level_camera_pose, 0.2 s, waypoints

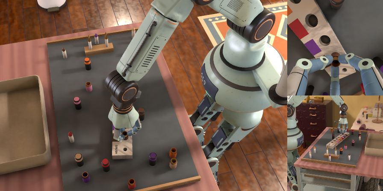R -47 1009 616, 1 100 0, 53 0 -85, 14, tips 0 -13 146, 13 8 146, -13 7 146. Base. Camera 1073, 1 79 61, 100 -2 0
R488752404501600500553500415014t500500500i500500500m500500500 B500500500

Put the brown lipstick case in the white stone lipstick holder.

R488753404501600500553500415000t500509496i487493493m514494493
